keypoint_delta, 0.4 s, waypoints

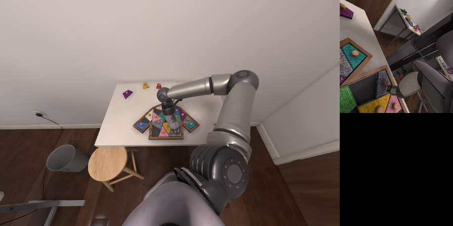R 26 548 268, 0 100 0, 40 0 -92, 15, tips 13 20 104, 13 59 105, 6 36 59, -8 34 52. Base. Head -40 55. Camera 602, 0 82 57, 100 0 0

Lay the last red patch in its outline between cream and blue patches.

R500472500498499503502499495t499498500i500501500m500500502r500500503 B500500500 E501500
